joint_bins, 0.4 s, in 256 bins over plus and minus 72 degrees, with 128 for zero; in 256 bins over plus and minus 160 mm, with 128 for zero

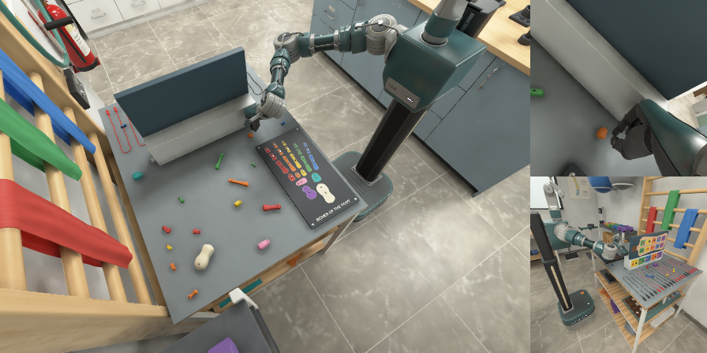R joints 63 51 -70 101 43 -115 125, 528 -300 848, 1 0 -100, 10 -100 0, 0, tips 14 38 124, 17 53 126, 7 43 73, -10 40 65, -21 39 58. Torso joints 638. Base. Camera 878 310 1692, -26 -41 -88, -82 58 -2

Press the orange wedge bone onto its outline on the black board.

128 126 127 125 126 131 125 0 128 129 128 128 127 128 128 128 128 128 128 128 128 128 128 128 128 128 128
